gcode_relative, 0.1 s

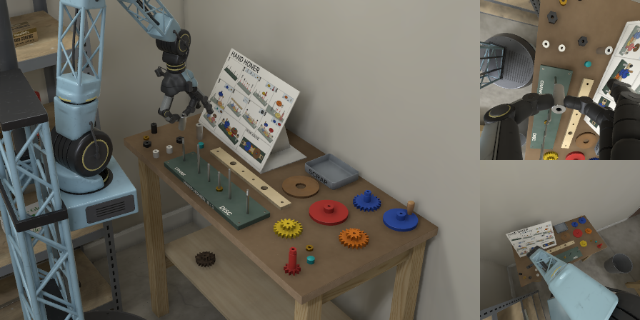R 452 211 179, 6 2 -100, 96 28 6, 15, tips 0 -22 158, 30 95 176, 0 16 160, -30 98 176. Base. Camera -333 -1745 1321, 39 76 -53, 89 -46 0

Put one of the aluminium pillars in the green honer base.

G91 G1 X-0.5 Y-2.1 Z-4.9 A0.0 B0.1 C-0.6 S0.9
